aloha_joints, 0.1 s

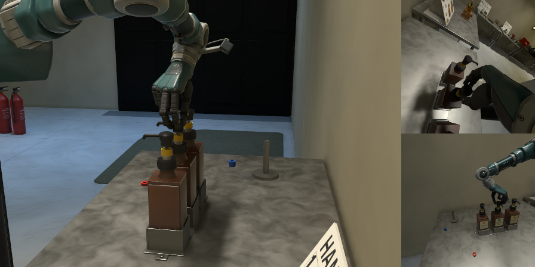R joints 114 57 -126 119 -78 108 16, 364 -290 253, 0 -4 -100, -74 -67 2, 25, tips 15 26 124, 24 66 125, 6 67 125, -10 43 56, -22 42 51. Torso joints 732. Base. Camera 47 -1263 506, 34 90 -27, 93 -36 0
[1.983, 0.993, -2.192, 2.071, -1.355, 1.886, 0.273, 0.26, 0.015, 0.026, 0.124, 0.024, 0.066, 0.125, 0.006, 0.067, 0.125, -0.010, 0.043, 0.056, -0.022, 0.042, 0.051, 0.732, 0.000, 0.000, 0.000]

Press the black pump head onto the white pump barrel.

[1.981, 0.990, -2.191, 2.070, -1.355, 1.885, 0.274, 0.29, 0.015, 0.024, 0.124, 0.024, 0.068, 0.125, 0.006, 0.068, 0.125, -0.010, 0.043, 0.056, -0.021, 0.042, 0.051, 0.732, 0.000, 0.000, 0.000]
